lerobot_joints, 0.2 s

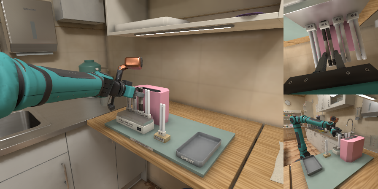R joints -8 -10 112 -68 33 78, 733 -20 181, 84 -39 -38, 42 91 0, 25. Camera 20 -277 401, 91 31 -28, 32 -95 -2
{"j1.pos": -7.9, "j2.pos": -9.9, "j3.pos": 112.4, "j4.pos": -67.8, "j5.pos": 32.8, "j6.pos": 78.0, "grip.pos": 23}

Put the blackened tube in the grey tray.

{"j1.pos": -7.8, "j2.pos": -10.1, "j3.pos": 110.6, "j4.pos": -65.1, "j5.pos": 33.5, "j6.pos": 74.7, "grip.pos": 17}
